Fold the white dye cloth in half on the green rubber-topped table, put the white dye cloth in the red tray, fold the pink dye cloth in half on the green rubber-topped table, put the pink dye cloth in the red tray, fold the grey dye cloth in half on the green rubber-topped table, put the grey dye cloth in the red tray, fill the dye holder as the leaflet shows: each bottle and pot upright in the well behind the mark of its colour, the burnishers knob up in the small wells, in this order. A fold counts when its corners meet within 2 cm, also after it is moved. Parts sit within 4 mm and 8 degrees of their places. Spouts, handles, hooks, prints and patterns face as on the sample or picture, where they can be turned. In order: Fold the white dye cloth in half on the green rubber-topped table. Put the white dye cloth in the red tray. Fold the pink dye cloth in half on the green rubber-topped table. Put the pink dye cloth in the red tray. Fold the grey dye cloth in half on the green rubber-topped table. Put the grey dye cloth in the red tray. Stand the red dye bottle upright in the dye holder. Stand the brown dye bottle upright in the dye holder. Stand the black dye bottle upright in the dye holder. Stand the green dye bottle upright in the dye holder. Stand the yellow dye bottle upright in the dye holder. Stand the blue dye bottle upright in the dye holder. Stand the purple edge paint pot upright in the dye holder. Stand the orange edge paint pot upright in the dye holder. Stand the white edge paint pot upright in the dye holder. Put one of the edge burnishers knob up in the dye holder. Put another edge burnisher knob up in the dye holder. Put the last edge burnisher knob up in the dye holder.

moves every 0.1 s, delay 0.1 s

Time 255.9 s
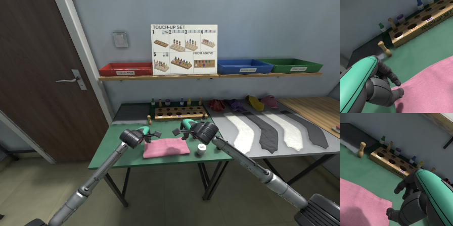C536 R515610357481595524492474596020t515522624i515572625m507544574r490541566l478539559e588587264 L469626360515597520507519402000t515463624i516443625m506456573r490460563l479460556e417599256 E500528

L503487491511501499500t500502500i500498500r500500502l500500502
L503490491509501499500t500507500i499493500
L503492492508501499500t500502500i499498500
L502494492507500499500t500507500i499493500l500501501
L502496493506500499500i500495500
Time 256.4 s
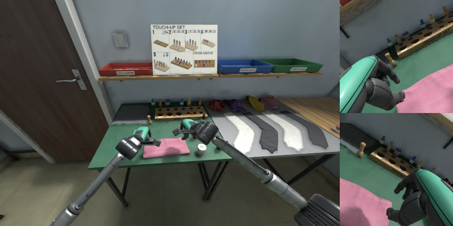C536 R515610357481595524492474596020t515522624i515572625m507544574r490541566l478539559e588587265 L471619356517591537506537407010t515471624i515436625m506456574r490460566l478460559e415601248 E500528

L501497496
hold
hold
hold
R500500496503499500500 L501501496503501501500
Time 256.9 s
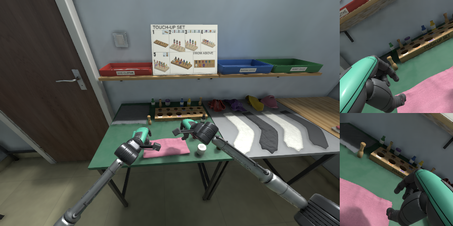C536 R515610357481595524492474596020t515522624i515572625m507544574r490541566l478539559e588587264 L471618355518589542506541409017t515476624i515431625m506456574r490460566l478461560e414602244 E500528

R500500492506498499500 L501501492505501502500t500501500i500499500
R500501488508498499500 L502501489506501503500
R500502487509497499500 L502500488506502503500e495501486
R501504487510497499500 L502501487507502503500e495500484
R501505486512496499500 L502502486508502504500t500501500e497501481
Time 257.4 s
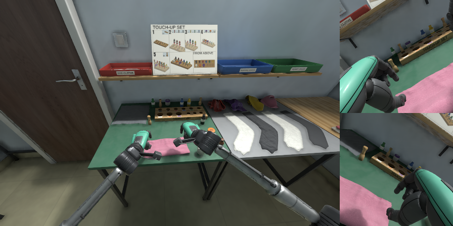C536 R515611352481591536487461591020t515522624i515572625m507544574r490541566l478539559e592589257 L472618350515585551502551414018t515476624i515430625m506456574r490460566l478461560e413603237 E500528

R500507485513496499500 L503502485510502504500
R500509484514496499500 L503503484510503505500t500502500i499499500
R500511485515496499500 L503504485511503505500i500499500
R500512486515495499500 L502504486511502504500i500498500
R500513487514496500500 L502506486511502503500
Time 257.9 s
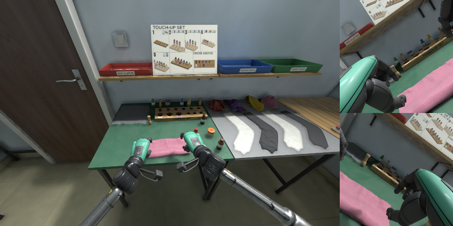C536 R515615345479580557479440577020t515522624i515572625m507544574r490541566l478539559e595594243 L473619342511575565493566425020t514478624i515429625m506456574r490460566l478461560e415604224 E500528

R500514488514496501500 L503506487511502503500
R499516489513497502500e481518464 L502510489510501501500e525504471
R499518491511498503500e470521461 L501514491509501500500e531504472
R499517494509499503500e463520462 L501515493507501500500e525502480
R501515496507500502500e466515470 L501514495504500500500e510500491
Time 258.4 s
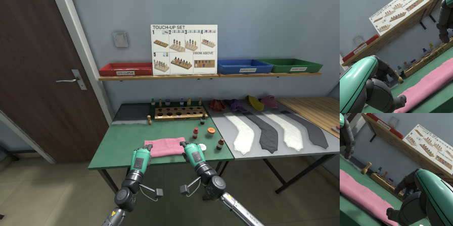C536 R514622341474566570478425563020t515522624i515572625m507544574r490541566l478539559e587601228 L474624337512564576490577437021t515478624i515428625m506456574r490460566l478461560e424606212 E500528

R500514497505500501500e478508483 L501512496504500499500e494499502
R499516497505500501500e497501498 L501513496505500499500
R499515497506499502500e515495512 L501513497505501499500
R499509497505499502500e517494514 L501509498503501500500
Re508497507
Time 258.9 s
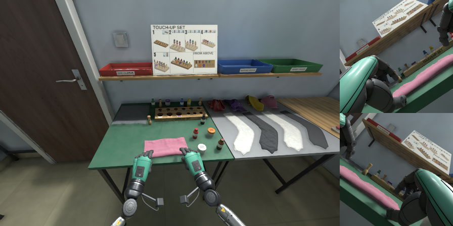C536 R514630339471558576480418554020t514522624i515572625m507544574r490541566l478539559e582603223 L475631335513557581490582444021t514478624i515428625m506456574r490460566l478461560e420605214 E500528

hold
Lt501501501
hold
R502500501 L499500500500499500500t501502501
R504500502500501500500
R505500502 L498500501500498499500t501503500
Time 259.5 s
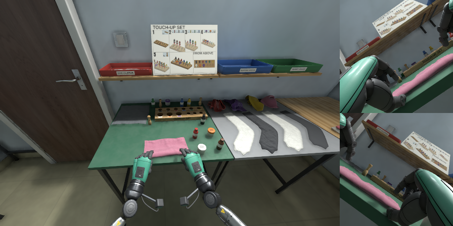C536 R514630339471557577480418554020t515522624i515572625m507544574r490541566l478539559e583603223 L475631335513557581491582443020t515477625i515428625m506456574r490460566l478461560e420605213 E500528

R504500502500502500500 L497500502
R504500503 L497500502500498500500t500503500
R504501503500502500500 L497500501500497500500
R505501504500502500500 L498500501500497500500
R504501504500503500500t500499500 L498499501501497500500t498503500
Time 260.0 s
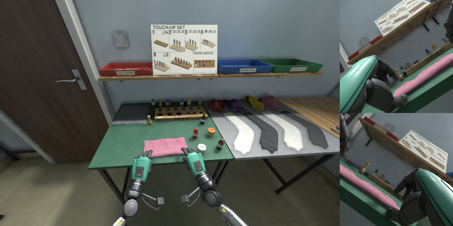C536 R517630340474557578482418554019t515523624i515572625m507544574r490541566l478539559e582603223 L473631336510557581494582443021t517478624i515428625m506456574r490460566l478461560e423606213 E500528

R502500506
R500500506t500497501 L500500501500499500500t498503500
R500500506500501499500 Lt498502500
R500501506 Lt498502500
R499501507t499497500 Lt498502500
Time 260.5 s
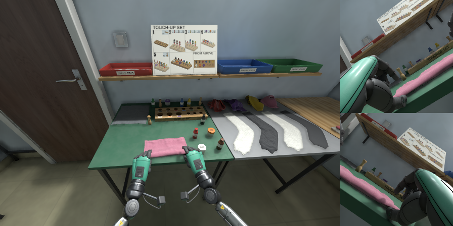C536 R518630343476558578483418555019t516523624i515572625m507544574r490541566l478539559e580604224 L473630336508557582495582443022t516479624i515428625m506456574r490460566l478461560e424606213 E500528

R499501507
R499501506 Lt498502500
R499501506t498496501
R499500507
R499500507
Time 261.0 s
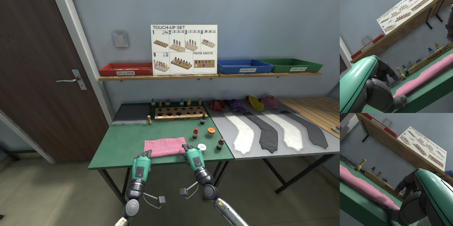C536 R518630346476558578483418555020t515523624i515572625m507544574r490541566l478539559e578605227 L473631336508557582495582443022t515479624i515428625m506456574r490460566l478461560e424606213 E500528

R499501507t499496500
R499501506t499496500
R499501505
hold
Rt499496500
